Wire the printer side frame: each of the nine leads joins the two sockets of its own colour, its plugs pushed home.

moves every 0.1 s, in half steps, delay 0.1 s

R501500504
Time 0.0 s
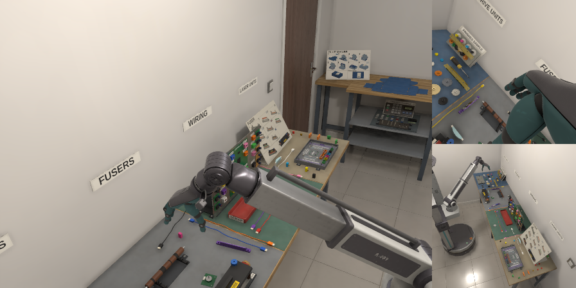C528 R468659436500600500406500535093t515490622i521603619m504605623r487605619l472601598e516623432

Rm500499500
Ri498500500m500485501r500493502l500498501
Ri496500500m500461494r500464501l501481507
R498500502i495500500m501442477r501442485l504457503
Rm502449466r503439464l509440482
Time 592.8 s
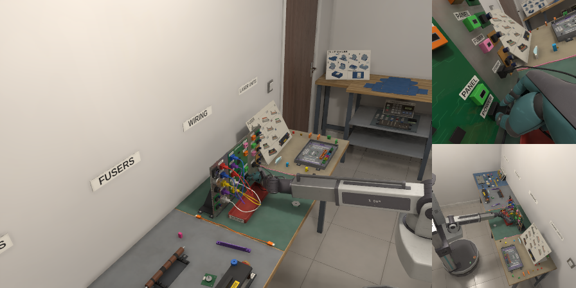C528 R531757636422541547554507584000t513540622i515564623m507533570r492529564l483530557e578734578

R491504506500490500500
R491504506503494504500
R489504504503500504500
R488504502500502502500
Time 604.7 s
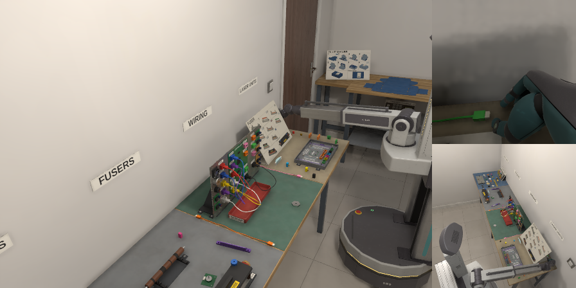C528 R574768807449574456439505579008t515528622i515567623m506536587r491531578l482532570e638730794

R492500491
hold
hold
hold
R494500491
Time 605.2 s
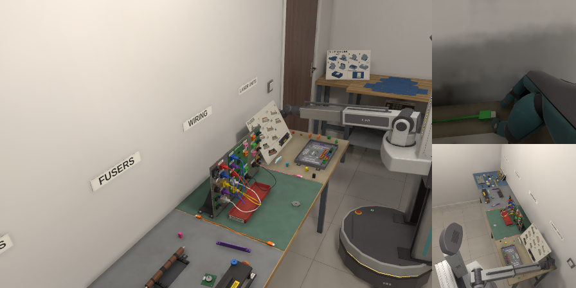C528 R572768805449574456439505579008t515528622i515567623m506536587r491531578l482532570e637730792

R489500482
R486502478502500500500
R486502478502500502500
R487506484502500502500
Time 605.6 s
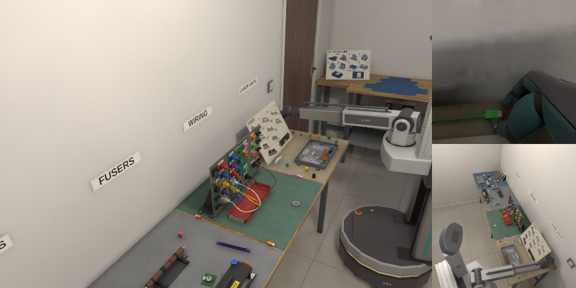C528 R570769802449574456439505579008t515528622i515567623m506536587r491531578l482532570e635730789

R492510489
R495512493
R497512496
hold
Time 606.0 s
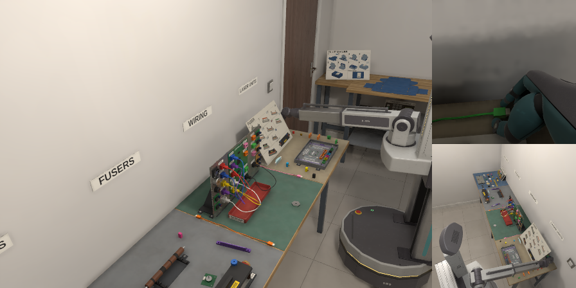C528 R568770799449574457439503579008t515528622i515567623m506536587r491531578l482532570e634732786

hold
Rt499499500
hold
hold
R498508498t498499500
Rt499501500i500498500
Rt499505500i500494499
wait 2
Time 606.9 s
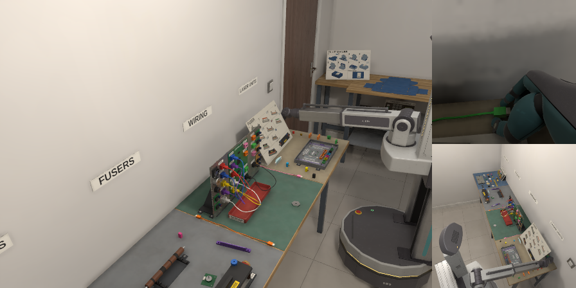C528 R568770799448574457439503579007t516529622i516566623m506536587r491531578l482532570e634732786

Rt499505500i500499500
Rt499505500i500501500
R496508501t499506499
Rt498506499i500496499
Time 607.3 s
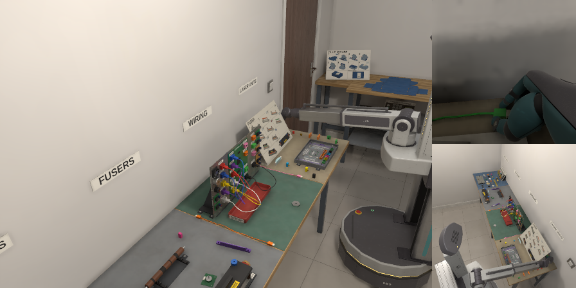C528 R569770799449574457439504579003t517532623i516563622m506536587r491531578l482532570e634732786

Rt498501499i501496499
Rt498502499i500501500
Rt499508497i501496499m500499499l501500500
Rt499515495i501490498m500498496r500499496l501499497
